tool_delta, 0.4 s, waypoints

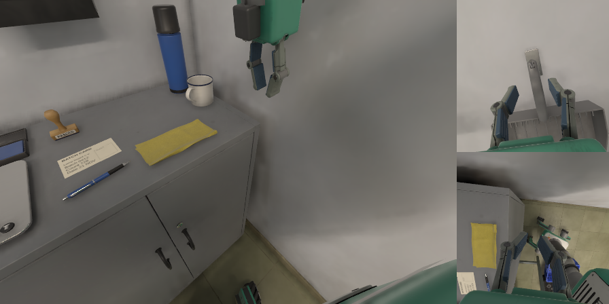R 69 143 319, 14 99 10, 56 0 -83, 22. L -416 -216 481, -64 -19 74, 76 0 65, 55. Base. Camera 1227, 0 70 72, 100 0 0

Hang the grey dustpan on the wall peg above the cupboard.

R500500500500500500500 L514487431500500500500 B500500500
